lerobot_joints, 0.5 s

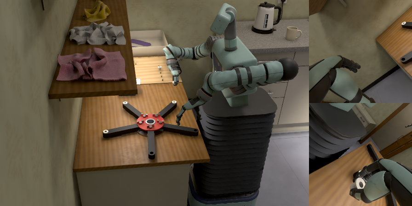R joints 15 57 -5 134 127 -104 -15, 311 -212 110, 3 3 -100, -13 99 3, 11, tips 13 26 104, 21 49 105, 5 50 105. L joints 63 142 -57 125 -82 51 -172, 361 469 312, 0 0 -100, -98 -18 0, 81, tips 13 10 103, 18 -89 104, 3 -90 105. Torso joints 214. Base. Camera 624 1595 1123, -9 -84 -54, -99 10 0
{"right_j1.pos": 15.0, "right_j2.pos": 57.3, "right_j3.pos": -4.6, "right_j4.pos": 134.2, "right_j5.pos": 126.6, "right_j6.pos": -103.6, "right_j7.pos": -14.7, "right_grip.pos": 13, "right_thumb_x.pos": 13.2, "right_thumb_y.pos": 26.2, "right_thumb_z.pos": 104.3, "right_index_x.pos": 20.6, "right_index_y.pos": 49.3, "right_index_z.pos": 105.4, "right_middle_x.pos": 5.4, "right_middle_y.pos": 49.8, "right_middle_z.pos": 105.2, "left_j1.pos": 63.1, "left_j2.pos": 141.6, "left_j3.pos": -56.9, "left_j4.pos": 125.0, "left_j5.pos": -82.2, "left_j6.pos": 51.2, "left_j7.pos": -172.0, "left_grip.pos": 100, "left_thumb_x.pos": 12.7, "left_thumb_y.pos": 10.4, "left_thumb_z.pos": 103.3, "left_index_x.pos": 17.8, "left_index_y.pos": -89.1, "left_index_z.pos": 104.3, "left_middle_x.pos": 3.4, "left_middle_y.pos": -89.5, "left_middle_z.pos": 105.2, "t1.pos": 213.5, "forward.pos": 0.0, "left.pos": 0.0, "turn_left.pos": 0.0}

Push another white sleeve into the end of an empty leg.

{"right_j1.pos": 39.1, "right_j2.pos": 40.1, "right_j3.pos": -32.2, "right_j4.pos": 132.0, "right_j5.pos": 120.1, "right_j6.pos": -107.1, "right_j7.pos": -6.4, "right_grip.pos": 0, "right_thumb_x.pos": 13.6, "right_thumb_y.pos": 34.7, "right_thumb_z.pos": 101.9, "right_index_x.pos": 19.2, "right_index_y.pos": 44.0, "right_index_z.pos": 103.7, "right_middle_x.pos": 5.2, "right_middle_y.pos": 45.4, "right_middle_z.pos": 103.1, "left_j1.pos": 63.3, "left_j2.pos": 141.8, "left_j3.pos": -57.0, "left_j4.pos": 125.0, "left_j5.pos": -81.9, "left_j6.pos": 51.2, "left_j7.pos": -172.3, "left_grip.pos": 100, "left_thumb_x.pos": 12.7, "left_thumb_y.pos": 10.3, "left_thumb_z.pos": 103.3, "left_index_x.pos": 17.8, "left_index_y.pos": -89.0, "left_index_z.pos": 104.3, "left_middle_x.pos": 3.4, "left_middle_y.pos": -89.5, "left_middle_z.pos": 105.3, "t1.pos": 212.8, "forward.pos": 0.0, "left.pos": 0.0, "turn_left.pos": 0.0}
